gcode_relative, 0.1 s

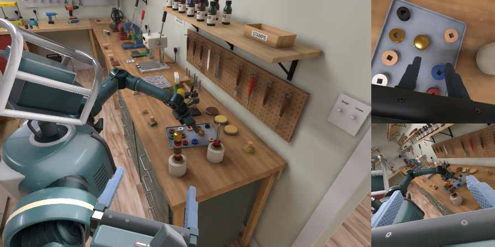R 259 -298 488, 34 94 -7, 90 -35 -26, 110. L 556 337 83, 51 1 -86, 3 -100 0, 41. Base. Camera 236 -525 778, 24 77 -59, 96 -27 3

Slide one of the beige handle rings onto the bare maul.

T2 G91 G1 X-0.1 Y21.9 Z-5.2 A-0.2 B0.2 C-0.4 S41.0
